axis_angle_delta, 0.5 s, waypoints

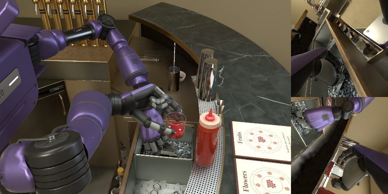R 750 149 1170, 91 -23 -36, 24 97 0, 74, tips 26 29 218, 42 129 220, 11 129 219, -18 75 98, -39 73 89. L 647 373 774, 28 14 -95, -12 99 11, 6, tips 25 -64 218, 41 -94 218, 11 -98 218, -17 -75 98, -39 -74 89. Camera 790 -718 1926, -14 80 -59, 99 15 -3

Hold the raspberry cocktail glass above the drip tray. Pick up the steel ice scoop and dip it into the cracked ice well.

right position: 0.0 0.0 0.1; rotation: 0.27 -0.29 0.92 0.1; gripper: 6.0; thumb: 0.2 3.0 -0.5; index: -0.2 -1.5 -0.3; middle: -0.1 -1.4 -0.4; ring: 0.0 0.1 0.0; little: 0.1 -0.1 0.1
left position: -0.8 0.0 6.7; rotation: 0.94 -0.35 -0.01 7.6; gripper: 0.1; thumb: 0.0 -2.5 -0.9; index: -0.1 0.3 -0.1; middle: -0.1 1.6 -0.8; ring: -0.1 0.0 0.0; little: 0.1 0.0 0.0
